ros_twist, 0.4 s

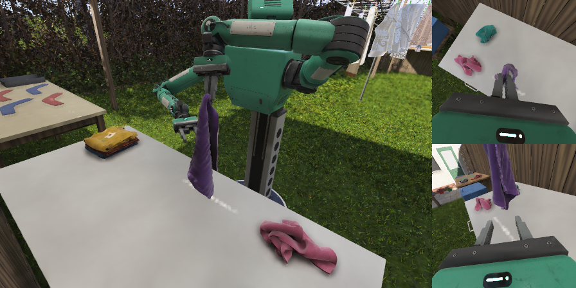R 501 -49 1003, 46 85 -26, 88 -48 -1, 50. L 579 118 1244, 44 30 -84, 34 -93 -14, 7. Base. Camera 1099 567 1461, -68 -54 -49, -64 77 3

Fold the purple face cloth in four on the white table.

right_twist: {linear: {x: 0.055, y: 0.064, z: 0.040}, angular: {x: -0.08, y: 0.03, z: 0.13}}
right_gripper: {position: 0.034}
left_twist: {linear: {x: 0.000, y: 0.000, z: 0.000}, angular: {x: 0.00, y: 0.00, z: 0.00}}
left_gripper: {position: 0.007}
cmd_vel: {linear: {x: 0.000, y: 0.000}, angular: {z: 0.000}}
